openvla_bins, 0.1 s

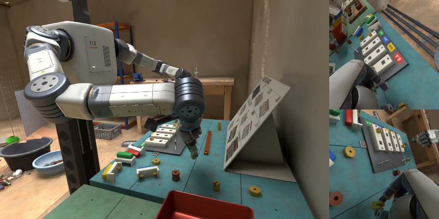R 88 127 556, 37 87 31, -24 -23 94, 3, tips 15 33 124, 16 57 125, 6 44 67, -10 40 59, -21 39 54. L 61 20 984, 5 97 24, 39 -24 89, 13, tips 15 -27 124, 15 -67 125, 7 -44 73, -10 -40 65, -21 -39 59. Base. Camera 1138, -5 -97 -25

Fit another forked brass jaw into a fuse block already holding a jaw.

117 123 144 128 143 132 0 128 128 128 128 128 128 128 128 127 128 128 128 128 129 127 128 129 132 128 128 128 35 128 128 128 128 128 128 128 128 128 128 128 128 128 128 128 128 128 128
